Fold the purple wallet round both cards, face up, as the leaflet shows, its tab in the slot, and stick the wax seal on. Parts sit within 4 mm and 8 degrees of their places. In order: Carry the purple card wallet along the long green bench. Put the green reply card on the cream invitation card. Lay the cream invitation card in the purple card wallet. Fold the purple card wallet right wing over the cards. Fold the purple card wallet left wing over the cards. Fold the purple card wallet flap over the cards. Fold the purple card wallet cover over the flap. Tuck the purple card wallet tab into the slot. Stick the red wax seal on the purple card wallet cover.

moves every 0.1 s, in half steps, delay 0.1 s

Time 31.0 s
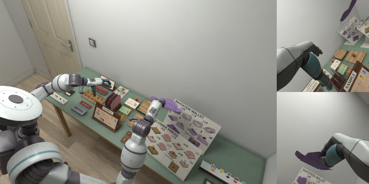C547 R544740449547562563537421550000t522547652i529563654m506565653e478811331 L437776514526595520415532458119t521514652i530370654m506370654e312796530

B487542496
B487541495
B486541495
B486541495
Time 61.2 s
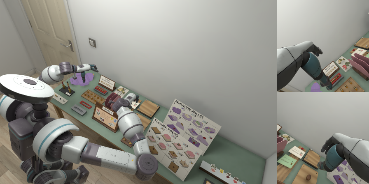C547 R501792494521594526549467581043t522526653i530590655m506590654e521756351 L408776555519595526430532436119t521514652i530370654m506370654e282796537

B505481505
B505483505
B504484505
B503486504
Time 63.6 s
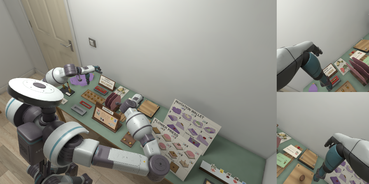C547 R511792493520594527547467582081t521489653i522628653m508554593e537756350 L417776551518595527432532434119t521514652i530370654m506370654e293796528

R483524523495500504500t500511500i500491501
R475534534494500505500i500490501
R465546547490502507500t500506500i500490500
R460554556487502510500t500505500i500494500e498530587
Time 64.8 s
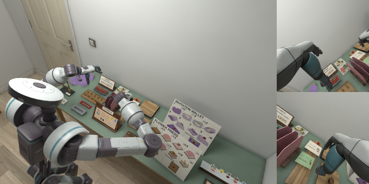C547 R488826521504600505551494586055t522507653i521610655m508554593e532773393 L417777551518595527432532434119t521514652i530370654m506370654e293796528

R479568529495500504500e478532534
R481566522e481532525
R488556517500500503500e484528515
R492550509e486524508
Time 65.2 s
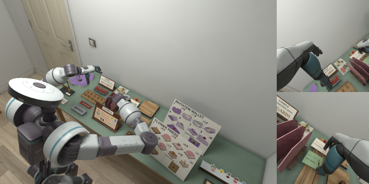C547 R484841527501600501552498586055t522507653i521610655m508554593e527781401 L417776551518595527432532434119t521514652i530370654m506370654e293796528

R497540502
R500530500
R500520500
R498514501500500500500
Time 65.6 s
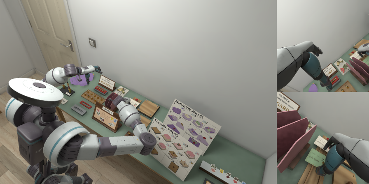C547 R483849528501600501552499586055t522507653i521610655m508554593e524785402 L417776551518595527432532434119t521514652i530370654m506370654e292796528

hold
R500502500
hold
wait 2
R501504502500502500500
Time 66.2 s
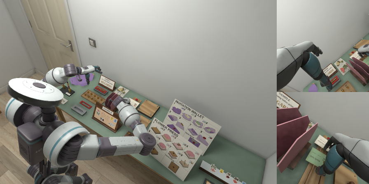C547 R483850528501600501552499586055t522507653i521610655m508554593e524786402 L417776551518595527432532434119t521514652i530370654m506370654e292796528

R503508500500504500500
R503512500500504500500
R504510502500504500500
R504510502500504500500
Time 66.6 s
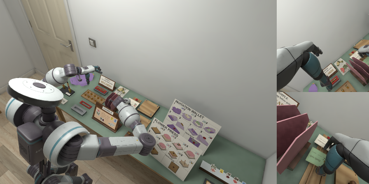C547 R483852528500600501554499584055t522507653i521610655m508554593e523787402 L417776551518595527432532434119t521514652i530370654m506370654e292796528

R503510500
R500512500
R500512500
R500512500
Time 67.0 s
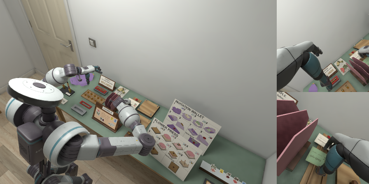C547 R484854528500600501555499583055t522507653i521610655m508554593e523788402 L417776551518595527432532434119t521514652i530370654m506370654e292796528

R500512500
R500512500
R502510499e501498502
R500500500
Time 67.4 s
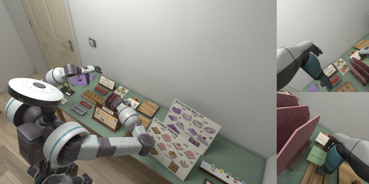C547 R484857528500600501555499583055t521507653i521610655m508554593e522790402 L417776551518595527432532434119t521514652i530370654m506370654e292796528

hold
hold
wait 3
Rt500501500i500499500
R502500499t500505500i500496500e498508497
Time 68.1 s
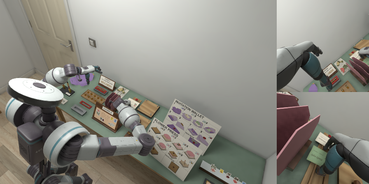C547 R484857528500600501555499583055t522507653i521610655m508554593e522789402 L417776551518595527432532434119t521514652i530370654m506370654e293796528

Rt500508500i500492500e498508497
Rt500511500i500490500
Rt500503500i500498500
Rt500502500i500498500m500500498
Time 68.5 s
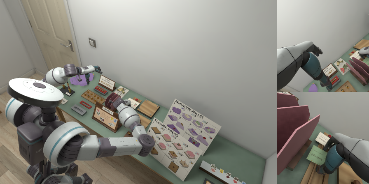C547 R484857528500600501555499583045t522513653i521602655m508554593e522790402 L417776551518595527432532434119t521514652i530370654m506370654e293796528

Rt500502500m500500497
Rt500503500m500500497
Ri500498500m500500497
Rt500503500
hold
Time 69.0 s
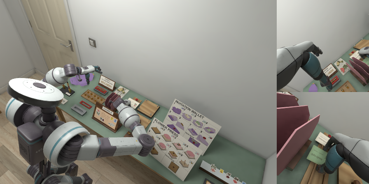C547 R484857528500600501555499583044t522514653i521602655m508554589e522790402 L417776551518595527432532434119t521514652i530370654m506370654e293796528

hold
Ri500497500 Li499500500m500502500
Li497500500m500524498
Li494500500m500554482
Li493500499m502567454
Lm503549448
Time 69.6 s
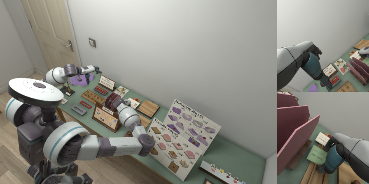C547 R484857528500600501555499583044t522514653i521601655m508554588e522790402 L417776551518595527432532434103t521514652i525371653m505411645e293796528

Lm502521463
hold
Lm500502492
Lm500500494
